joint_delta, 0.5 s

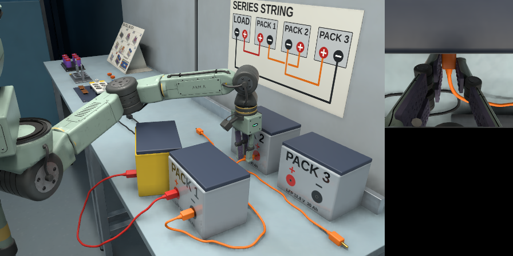R joints -45 100 82 81 -96 -96 -43, 822 47 65, 8 1 -100, 12 -99 0, 17. Torso joints 617. Base. Camera 323 -730 577, 34 84 -42, 92 -38 0

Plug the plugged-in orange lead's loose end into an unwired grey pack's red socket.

R528497504445511498528492
